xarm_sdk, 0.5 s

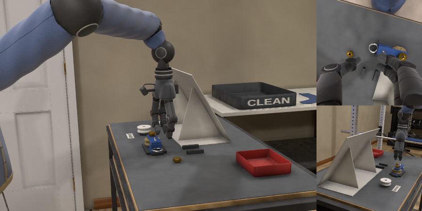R 746 20 109, 0 0 -100, -35 94 0, 44, tips 0 -34 177, 15 32 178, -15 32 178. Camera 721 -1333 464, 0 98 -20, 100 -1 -3
arm.set_servo_cartesian([746.2, 19.9, 109.3, -179.9, -0.2, -159.6])
arm.set_gripper_position(246)
arm.move_thumb(0.0, -34.2, 177.2)
arm.move_index(15.2, 32.4, 178.5)
arm.move_middle(-15.2, 32.5, 178.5)

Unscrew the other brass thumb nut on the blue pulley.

arm.set_servo_cartesian([721.2, 73.0, 107.7, -179.7, -0.2, -204.5])
arm.set_gripper_position(247)
arm.move_thumb(0.0, -34.1, 177.1)
arm.move_index(15.2, 32.6, 178.4)
arm.move_middle(-15.2, 32.3, 178.6)
